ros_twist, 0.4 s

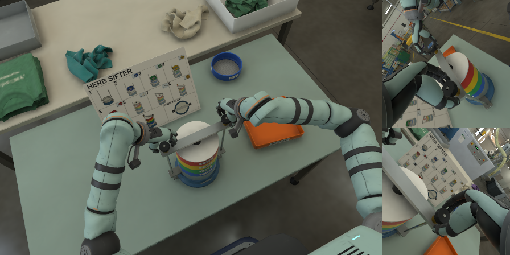R 539 -105 312, 0 0 -100, 99 14 0, 39, tips 13 14 105, 18 65 105, 3 65 105. L 537 112 312, -1 0 -100, -6 100 0, 38, tips 12 -14 105, 18 -64 105, 4 -65 105. Base. Camera 195 158 1062, 43 -18 -89, -43 -90 -3

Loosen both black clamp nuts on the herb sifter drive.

right_twist: {linear: {x: 0.000, y: 0.001, z: 0.000}, angular: {x: -0.02, y: 0.00, z: -1.57}}
right_gripper: {position: 0.039}
right_thumb: {thumb_x: 0.000, thumb_y: 0.000, thumb_z: 0.000}
right_index: {index_x: 0.000, index_y: 0.000, index_z: 0.000}
right_middle: {middle_x: 0.000, middle_y: 0.000, middle_z: 0.000}
left_twist: {linear: {x: 0.003, y: 0.001, z: -0.001}, angular: {x: -0.01, y: -0.02, z: -1.58}}
left_gripper: {position: 0.038}
left_thumb: {thumb_x: 0.000, thumb_y: 0.000, thumb_z: 0.000}
left_index: {index_x: 0.000, index_y: 0.000, index_z: 0.000}
left_middle: {middle_x: 0.000, middle_y: 0.000, middle_z: 0.000}
cmd_vel: {linear: {x: 0.000, y: 0.000}, angular: {z: 0.000}}
